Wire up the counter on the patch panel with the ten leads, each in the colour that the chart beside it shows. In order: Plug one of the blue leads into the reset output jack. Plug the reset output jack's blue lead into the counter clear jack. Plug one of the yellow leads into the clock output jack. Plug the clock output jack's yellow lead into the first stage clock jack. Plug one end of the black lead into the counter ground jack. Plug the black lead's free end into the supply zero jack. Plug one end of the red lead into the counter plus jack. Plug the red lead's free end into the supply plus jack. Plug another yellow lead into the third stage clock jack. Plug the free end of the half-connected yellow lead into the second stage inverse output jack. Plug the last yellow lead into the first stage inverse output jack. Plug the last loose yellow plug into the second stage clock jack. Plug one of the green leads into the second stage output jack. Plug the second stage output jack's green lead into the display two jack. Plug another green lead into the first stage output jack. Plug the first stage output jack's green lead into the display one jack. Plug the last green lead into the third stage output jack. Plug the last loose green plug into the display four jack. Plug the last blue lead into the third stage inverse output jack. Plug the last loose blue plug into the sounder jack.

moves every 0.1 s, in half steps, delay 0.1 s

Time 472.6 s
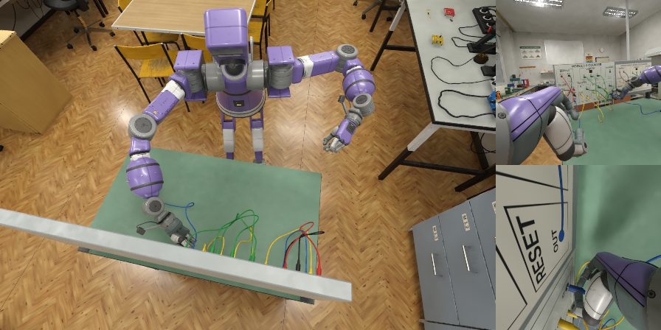C560 R442723289575500434500600500003t517533606i518558609m507545562r490543555e396669390 L568697381438575478519542589010t518471606i518436608m507457574r490460566e603676486

R502500514t500498500i499503500
R504502516t500501500i499504500m500499504r500498504
R504502514t500501500i500502500m500499506r500499505
R504502508r500500506
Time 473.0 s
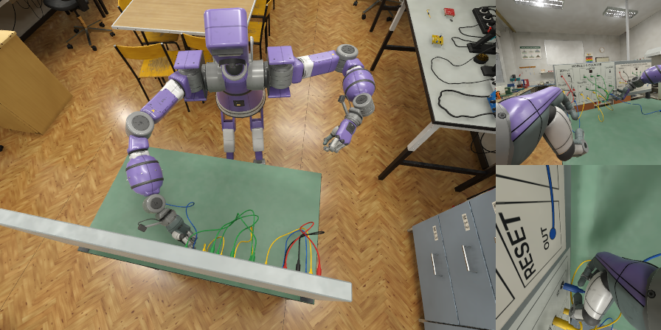C560 R442723292575500434500600500008t517531606i518561608m507545563r490542556e393667391 L568697381438575478519542589010t518471606i518436608m507457574r490460566e603676486

R502500504m500500506r500499506
Rm500500506r500499505
R500500500m500499505r500498504
Rt500503500i500496500m500499503
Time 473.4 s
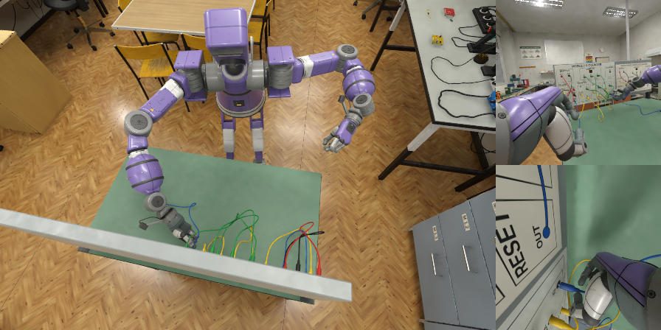C560 R443723293575500434500600500007t517531606i518563608m507544571r490541564e393667392 L568697381438575478519542589010t518471606i518436608m507457574r490460566e603676486

Rt500505500i500495500r500500501
Ri500495500
Ri501495500
Ri501495500
